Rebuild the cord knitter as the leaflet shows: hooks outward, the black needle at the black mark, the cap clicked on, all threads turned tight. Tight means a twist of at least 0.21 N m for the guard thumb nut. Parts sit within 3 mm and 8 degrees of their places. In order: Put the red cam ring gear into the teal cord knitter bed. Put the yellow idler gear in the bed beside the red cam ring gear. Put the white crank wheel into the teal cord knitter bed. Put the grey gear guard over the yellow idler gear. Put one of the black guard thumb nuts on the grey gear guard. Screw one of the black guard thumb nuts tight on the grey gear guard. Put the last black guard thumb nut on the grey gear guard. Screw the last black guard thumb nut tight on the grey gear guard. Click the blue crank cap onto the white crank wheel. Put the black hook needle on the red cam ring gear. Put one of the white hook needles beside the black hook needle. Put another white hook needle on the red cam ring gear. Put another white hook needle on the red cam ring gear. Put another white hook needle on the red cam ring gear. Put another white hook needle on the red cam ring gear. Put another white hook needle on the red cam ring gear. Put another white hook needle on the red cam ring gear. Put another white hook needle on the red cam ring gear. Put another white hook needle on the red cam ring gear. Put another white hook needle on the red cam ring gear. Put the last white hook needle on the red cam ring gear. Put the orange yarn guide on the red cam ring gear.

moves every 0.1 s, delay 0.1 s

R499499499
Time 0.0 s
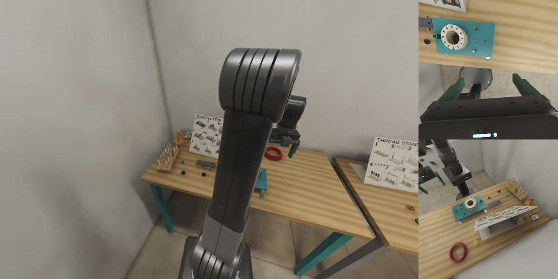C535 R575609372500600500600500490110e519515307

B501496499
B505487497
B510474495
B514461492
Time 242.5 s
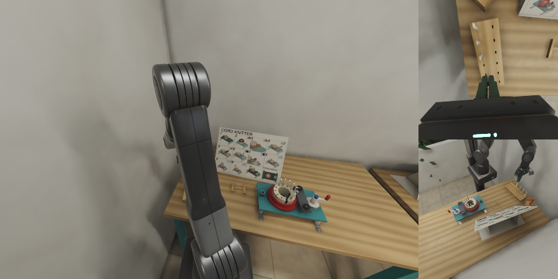C535 R475648384500600500599500485004e485522324

R551477490500523500500
R554484490500527500500
R555488490500531499500
R555492491499533499500
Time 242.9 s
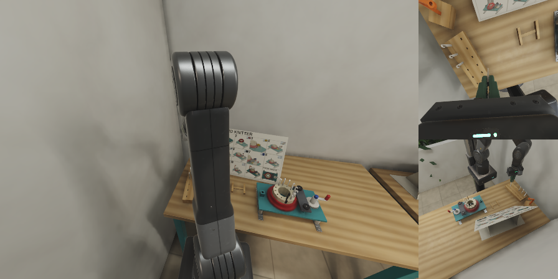C535 R497639380499600501587501451004e497516314

R556494491500534499500
R557494490500536499500
R556494490500537499500
R556494490500537499500
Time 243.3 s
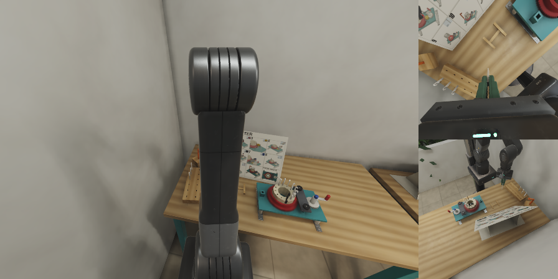C535 R520636376500600500551501414004e504515310

R556495491500537499500
R556494491500536500500
R556494491499535500500
R556495490499534499500
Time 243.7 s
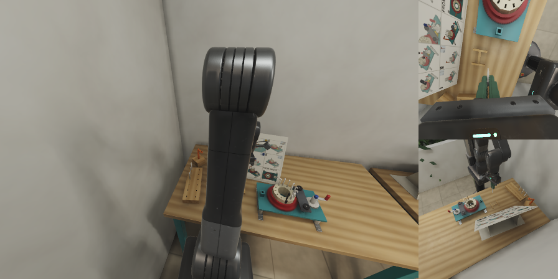C535 R544633373499600501501501400004e511515309

R556496491500533499500
R556498491500530499500
R556501490500527499500
R554506491500524499500
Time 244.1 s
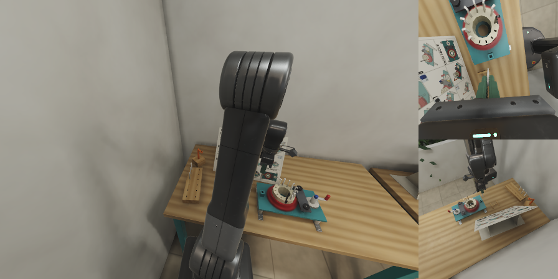C535 R567632369499600500456500410004e519516312

R548512492500519499500
R533516495499513499500
R518517498500507499500
R506511499
